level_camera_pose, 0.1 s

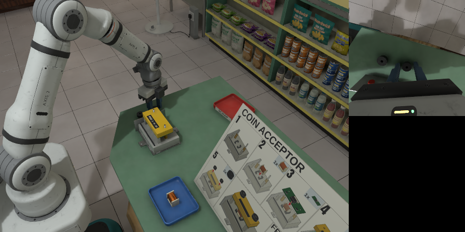R -105 791 876, 0 100 0, 66 0 75, 36. Base. Camera 807, -3 69 72, 100 4 0
R474698469500600500566500575036 B500500500

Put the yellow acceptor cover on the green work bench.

R474695469
